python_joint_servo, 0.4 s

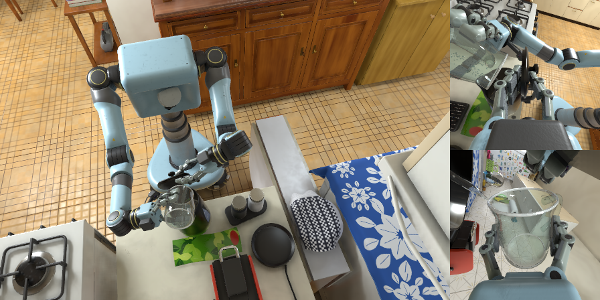R joints 73 -4 48 102 -74 -5, 716 15 1090, 12 94 31, -43 -23 87, 89. L joints 74 -4 81 67 -111 -28, 601 12 1070, 5 -88 -48, -98 -13 14, 14. Torso joints 256. Camera 1100 77 1948, -54 10 -84, 22 97 -3
right.servo_j([1.273, -0.069, 0.837, 1.775, -1.298, -0.090])
right.gripper.move(0.089)
left.servo_j([1.291, -0.067, 1.410, 1.165, -1.936, -0.493])
left.gripper.move(0.014)
torso.move(0.256)

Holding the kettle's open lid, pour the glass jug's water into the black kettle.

right.servo_j([1.272, -0.068, 0.846, 1.775, -1.316, -0.137])
right.gripper.move(0.060)
left.servo_j([1.290, -0.065, 1.418, 1.169, -1.932, -0.495])
left.gripper.move(0.008)
